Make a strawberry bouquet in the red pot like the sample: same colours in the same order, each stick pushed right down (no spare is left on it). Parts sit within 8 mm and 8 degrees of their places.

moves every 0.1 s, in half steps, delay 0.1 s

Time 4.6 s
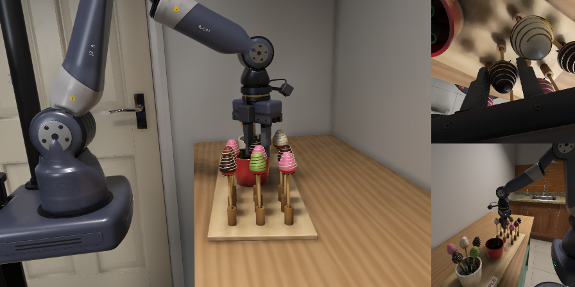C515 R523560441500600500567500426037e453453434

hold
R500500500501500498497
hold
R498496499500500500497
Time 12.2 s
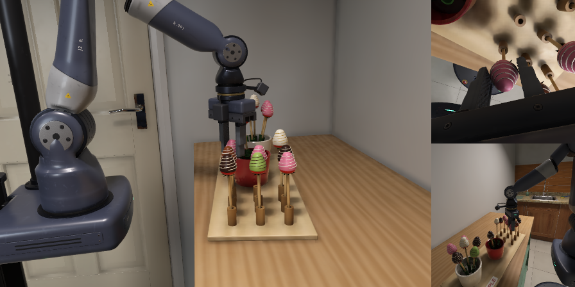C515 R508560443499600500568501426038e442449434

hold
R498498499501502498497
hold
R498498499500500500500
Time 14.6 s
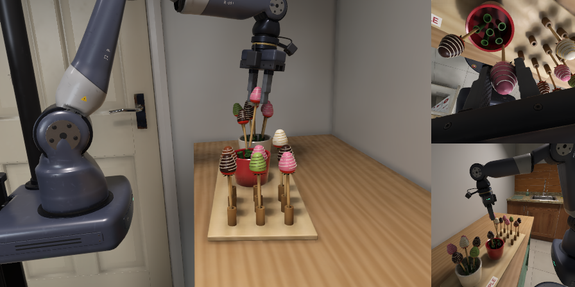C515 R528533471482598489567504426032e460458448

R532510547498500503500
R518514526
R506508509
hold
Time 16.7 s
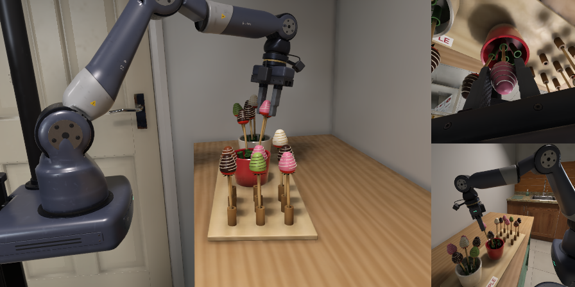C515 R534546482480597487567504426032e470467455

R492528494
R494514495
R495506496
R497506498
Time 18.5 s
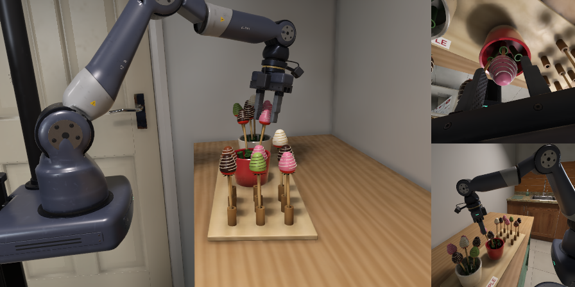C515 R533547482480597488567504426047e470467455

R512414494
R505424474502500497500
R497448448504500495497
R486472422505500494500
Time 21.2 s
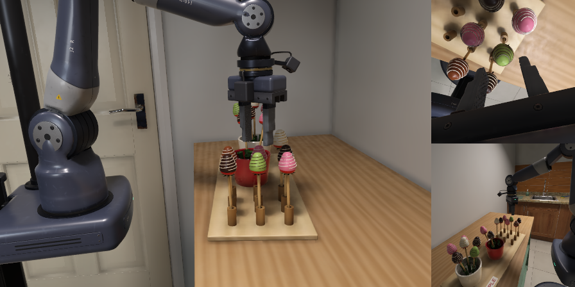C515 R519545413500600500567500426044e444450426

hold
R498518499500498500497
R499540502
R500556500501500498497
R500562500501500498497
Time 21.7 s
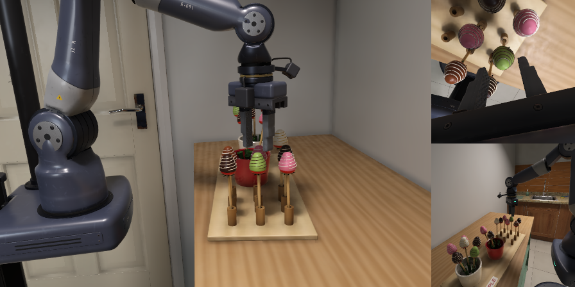C515 R520549414500600500568500427041e446451426

R500550500
R499532502
hold
R498502499
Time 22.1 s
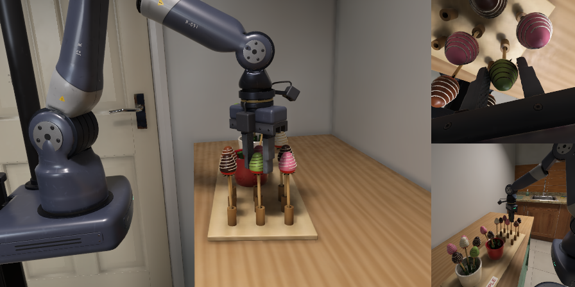C515 R520560414500600500568500427038e451453425

hold
R498500499500500500497
hold
R498500499500500500497
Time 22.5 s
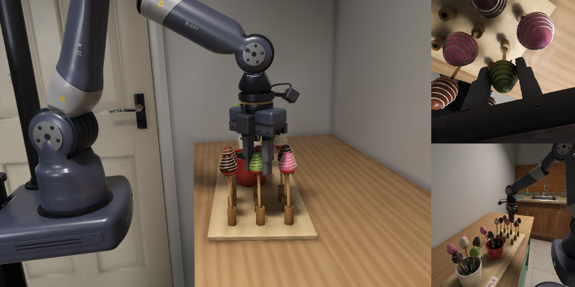C515 R520561414500600500568500427035e451453425

hold
R500498500500500500497
hold
R500486500
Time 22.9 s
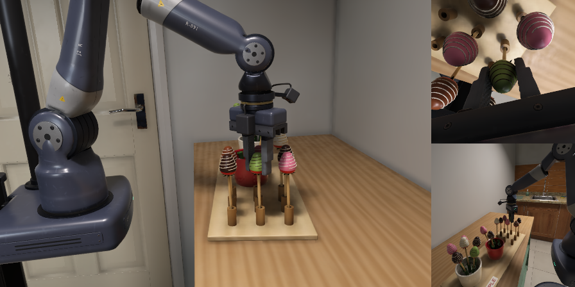C515 R520560414500600500568500427032e451453425

R498464499
R498436499
R498412499
R497398500
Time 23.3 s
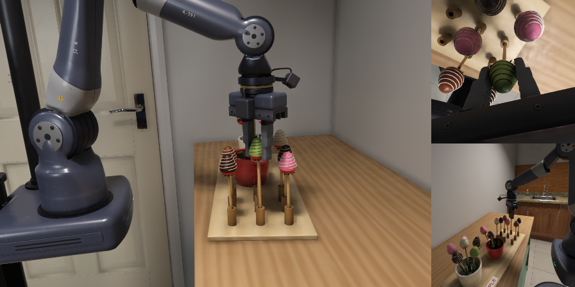C515 R520550414500600500568500427032e447451426

R497394500
R498396503
R498398506501500498500
R495410524501500496500
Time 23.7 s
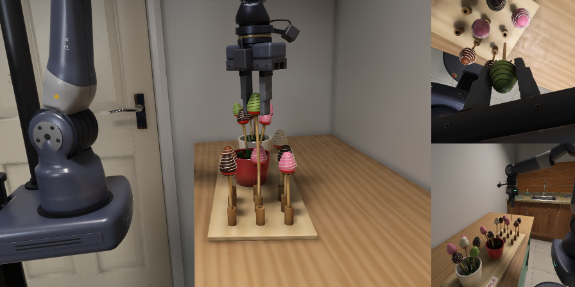C515 R519527414501600500568500427032e439448427

R488432549499500494500
R483458572498500493500
R481484588499500492500
R478508596500500490500
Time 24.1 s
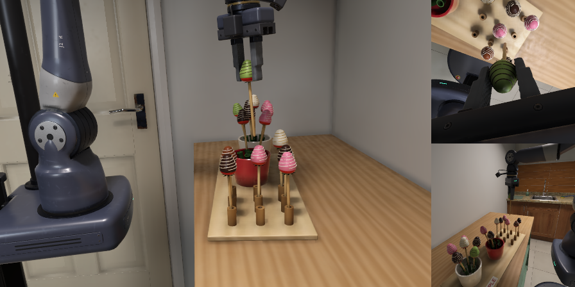C515 R517515426506600499568496427032e430447430

R478520599501500488500
R478526596501500488500
R479532594500500487500
R480534593500500487500
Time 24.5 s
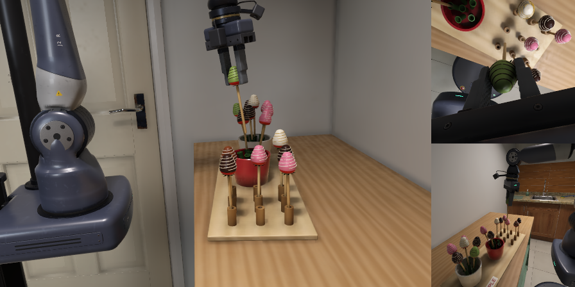C515 R512519448514599499567490427032e422446432

R480538593500500490500
R480544590502500491500
R483550582502500491500
R489548564
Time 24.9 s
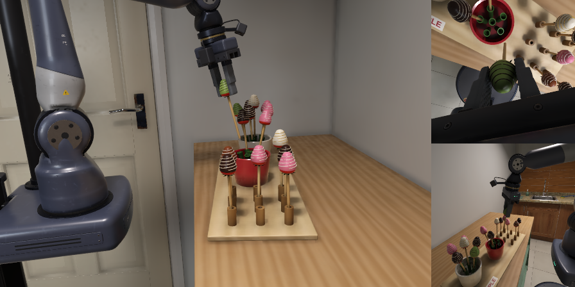C515 R507528468522598498566484427032e421446433

R496542539501500498500
R500528517501500498500
hold
hold
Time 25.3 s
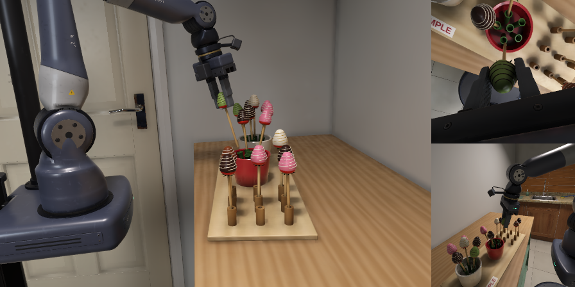C515 R506536476524597498565482426032e425446436

hold
hold
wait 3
R505504496503498502500
R510512497505498504500
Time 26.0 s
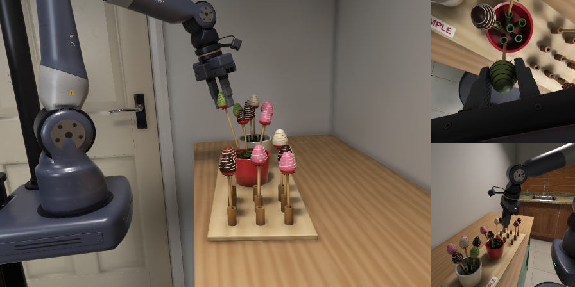C515 R506536475524597499566483427032e425446436

R512530497503500502500
R514546498502500501500
R514550498
R511548498
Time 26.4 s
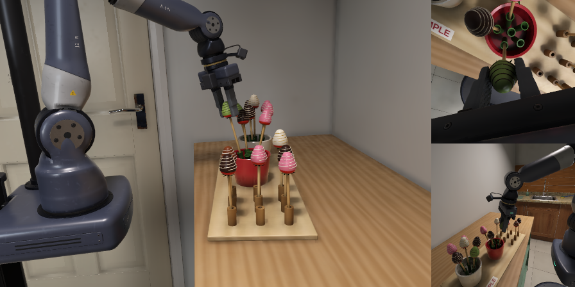C515 R509544475522598501566486427032e429447438

R507536498
R505524496
hold
R501506498
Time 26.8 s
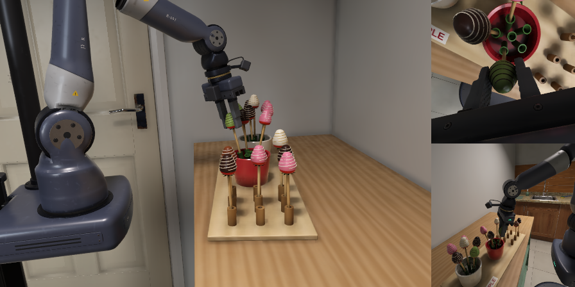C515 R511550475522597501567486427032e434448441

hold
hold
R501500498
hold
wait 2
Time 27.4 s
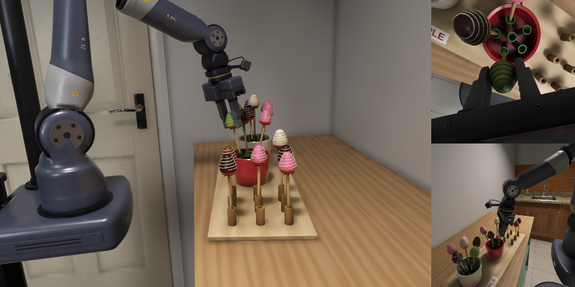C515 R511550475522598501567486427032e434448441

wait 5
R500500497500500500515
hold
R500498500
R500498500
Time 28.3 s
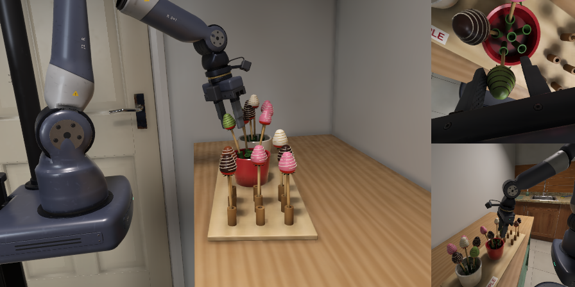C515 R511550475522598501567486427047e435448441

R496488499
R490466497
R485452496
R488450493
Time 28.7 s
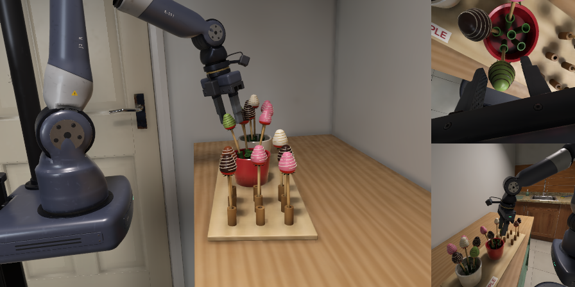C515 R510545475522598501566486427047e432447440

R498462473500500503500
R510484440500500507500
R522500414500500510497
R527506400499502514500
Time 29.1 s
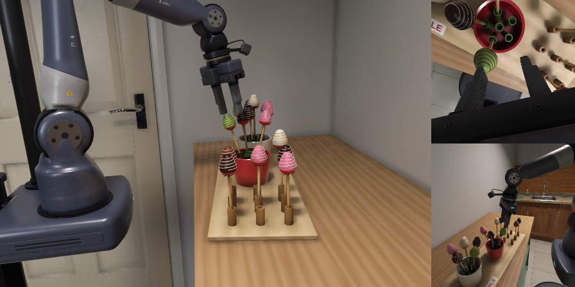C515 R510539466519598501567488427046e428446436

R529508394498502516500
R531510393500500517500
R529510394498500516500
R528510396498500513500
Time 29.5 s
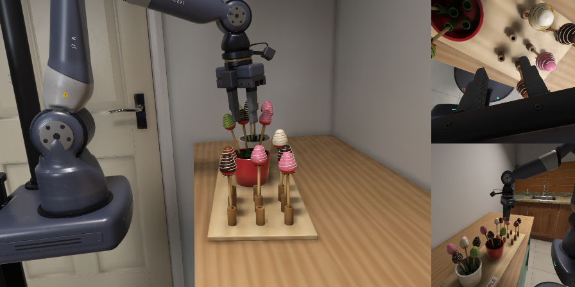C515 R517541444506600502568497426044e435447434

R523514412498500509500
R517518440498502506500
R508516469
hold
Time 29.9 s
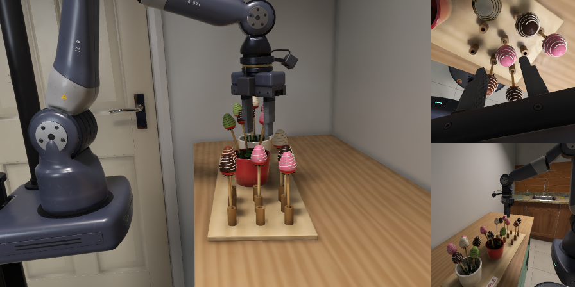C515 R522545428499600501567501426044e445450430

R500500497
hold
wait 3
R496500502
hold
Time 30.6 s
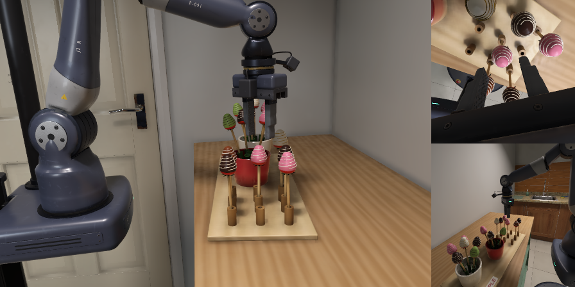C515 R522545427500600500567500426044e446450430

hold
hold
R500518497500498500497
R500538497
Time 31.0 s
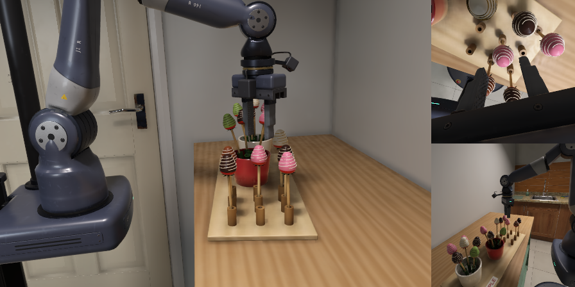C515 R522546427500600500567500426044e445450430

R501554498
R500562500
R498550499
R498528499501500498497
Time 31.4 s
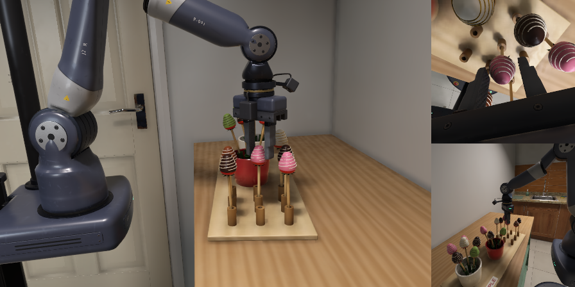C515 R522558427499600500568500426041e451452430

R498512499
hold
hold
R498500499500500500497
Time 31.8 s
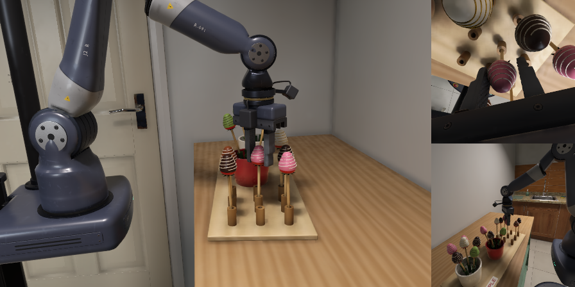C515 R522560427500600501568500426038e453453429

hold
R500500500500500500497
R500498500
R498498499500500500497
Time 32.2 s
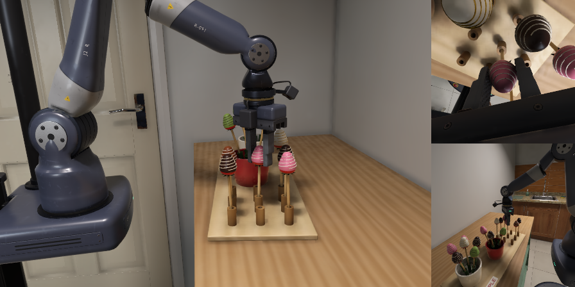C515 R522561427500600501568501426033e453453429

R498498499
R498496499
R500478500
R500454500
R497428500
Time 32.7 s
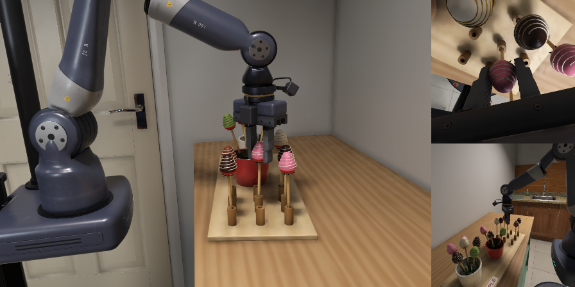C515 R522557427500600500568501426032e452453429

R498412503
R506416519502500504500
R514428538507500508500
R521450561510500510500
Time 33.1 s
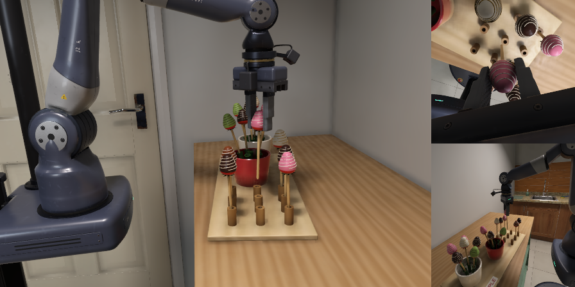C515 R523540430498600502568503426032e445450430

R527470580510500513500
R530482590512500514500
R531490591514500515500
R531496586513500512500
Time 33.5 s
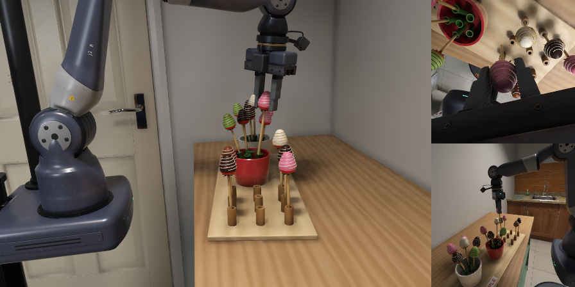C515 R529533448488599510567515427032e453453434

R527502580510500510500
R517510560507500508500
R508516536
R502510514
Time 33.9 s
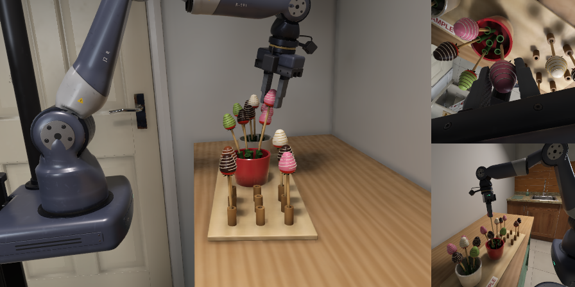C515 R534535463481597515565524428032e463459439

hold
hold
hold
hold
hold
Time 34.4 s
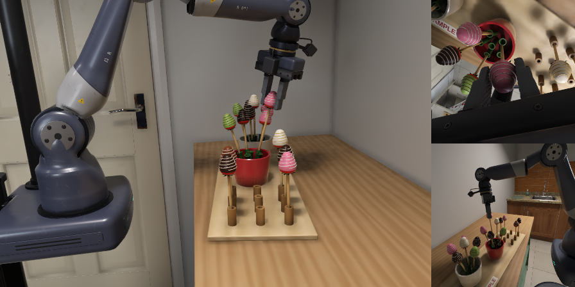C515 R534536464481597516565524428032e464459440

R498498496
hold
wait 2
R494506501498500496500
R491516506496500492500
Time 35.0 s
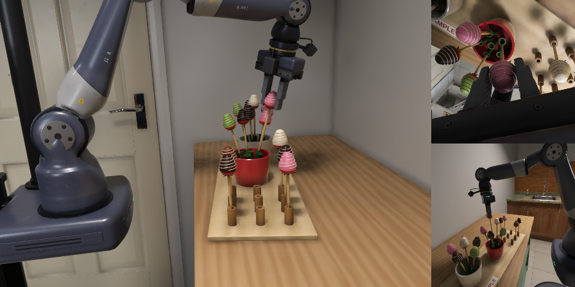C515 R534536464482597515565524428032e464459440

R488532509498500493500
R490546507
R490552507
R490548507
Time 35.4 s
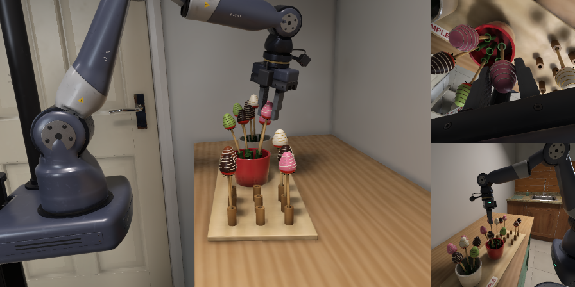C515 R532544466485598514566520428032e462458441

R491536506
R493522502
R496510499
hold
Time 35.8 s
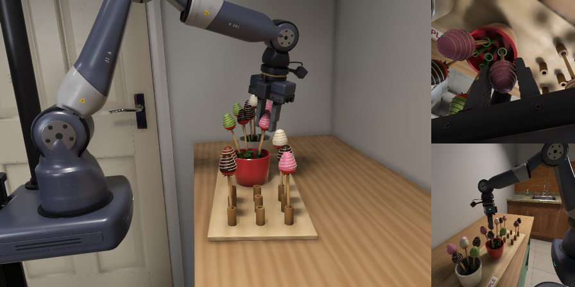C515 R531550467485598514566520428032e464459441

hold
R498498499500500500500
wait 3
R498500499500500500515
hold
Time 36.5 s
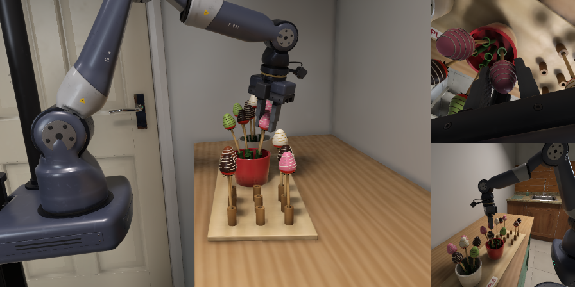C515 R531550467486598514566520428032e463459441

hold
hold
R498496499
R502480497
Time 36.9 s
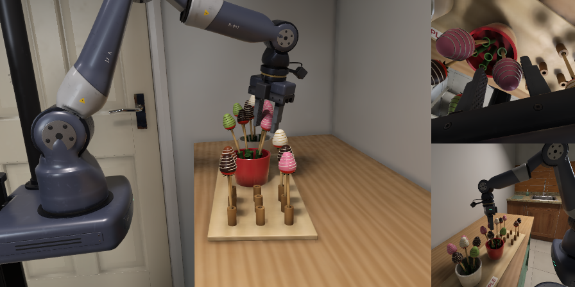C515 R531551467485598514566520428047e463459441

R506460492
R506436485
R507420478
R494432461498500499500
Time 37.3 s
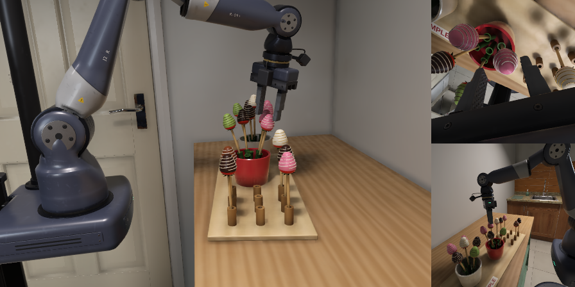C515 R533540465486598514566520428047e462458440

R475460441495500496497
R458486423494500495500
R447508415493500492500
R441518408492500491500
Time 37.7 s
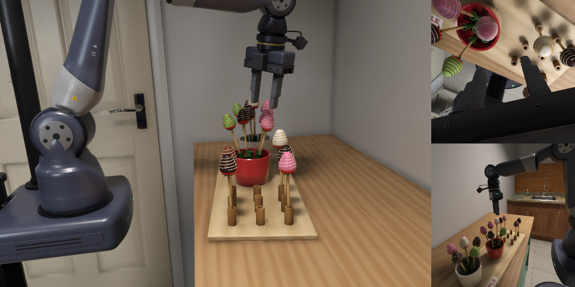C515 R527533451489599511567516427047e454454436

R441518408489500492500
R443520409489500492500
R445522411490500493500
R445524411492500494500
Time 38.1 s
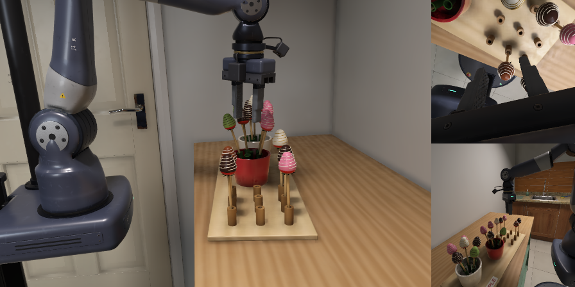C515 R515538431496600504567506426044e440449431

R447524417492500494500
R460526437494500495500
R474524461
R487516480
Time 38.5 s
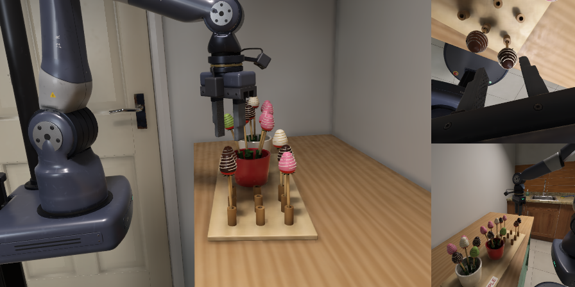C515 R505543416500600500568500426044e431447429

hold
hold
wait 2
R501500498
R503500500
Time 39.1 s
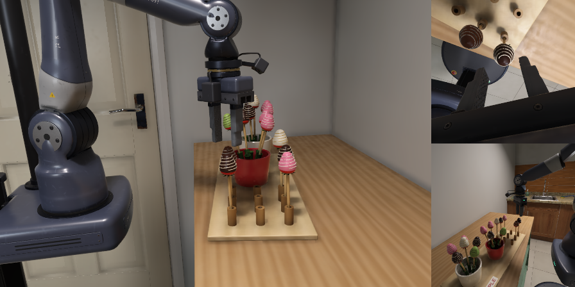C515 R504545414499600500568500426044e431447428

hold
hold
hold
R497520500501502498497
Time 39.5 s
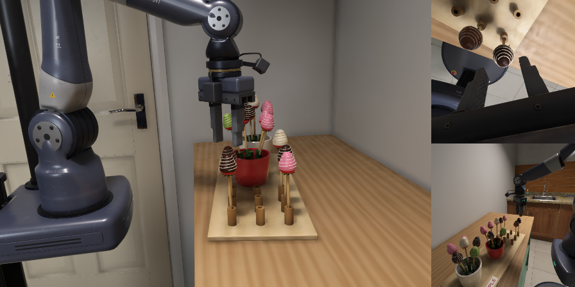C515 R505545414499600500568500426044e431447428

R497542500
R498558499501500498497
R501564498500500500497
R500552500
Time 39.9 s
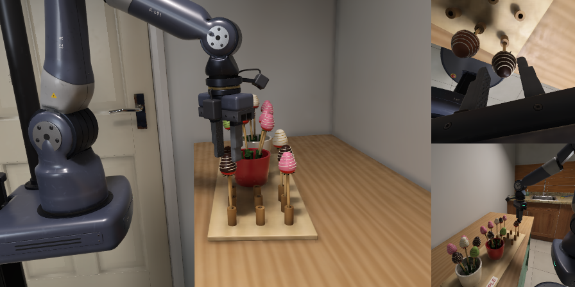C515 R504555414500600500567500426038e435447428

R500532500
R498514499
hold
hold
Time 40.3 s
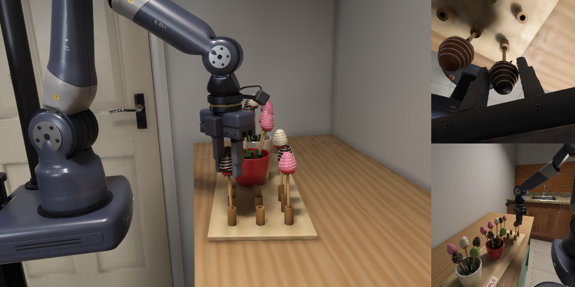C515 R504561414500600500567500426038e440449427

R500498500500500500497
hold
R498498499500500500497
hold
